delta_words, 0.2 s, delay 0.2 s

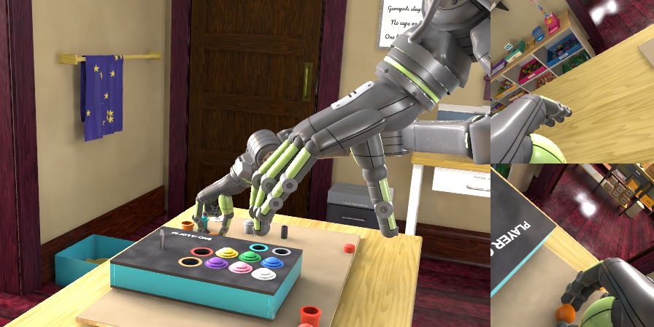R -50 428 1160, 0 100 -1, -97 0 25, 19, tips 15 29 125, 24 62 125, 6 62 126, -10 41 66, -21 39 59. L 85 168 502, 0 100 0, 100 0 -8, 96, tips 15 12 123, 21 -106 124, 4 -106 125, -13 -107 122, -28 -104 102. Base. Camera 461, 1 23 97, 100 -5 0

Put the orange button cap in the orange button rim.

R left 39 up 39 away 28 cw 6 close 17t501510498i499497499m499494497r500500497l500500498 L right 0 B500500500
